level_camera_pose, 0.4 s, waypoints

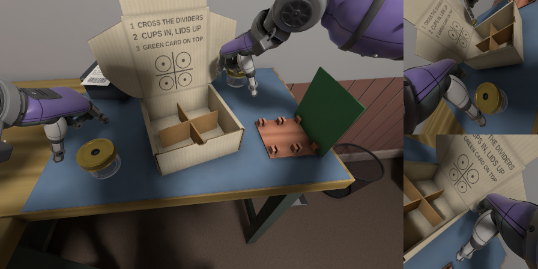R 85 257 406, 12 99 11, -67 0 74, 70, tips 15 -11 123, 15 104 124, 6 43 75, -10 40 66. L -241 279 245, -19 97 14, -48 3 -88, 68, tips 15 10 124, 16 -102 125, 6 -43 75, -10 -40 66. Base. Camera 394, 0 75 66, 100 0 0
R521564352512599511433500574070t500500500i500500500m500500500r500500500 L440570311481597514452503412068t500500500i500500500m500500500r500500500 B500500500

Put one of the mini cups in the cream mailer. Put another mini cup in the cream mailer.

R539567364510599510434500575070 L441574310477597513452501412068i500498500
